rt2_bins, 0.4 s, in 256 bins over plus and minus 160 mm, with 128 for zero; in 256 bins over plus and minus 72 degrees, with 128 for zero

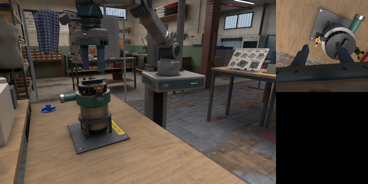R 503 -494 283, -1 0 -100, -78 -63 1, 64. Base. Camera 1102 -508 355, -93 26 -27, 28 96 -1

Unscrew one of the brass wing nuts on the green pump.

0 133 138 97 127 128 128 185 128 128 128
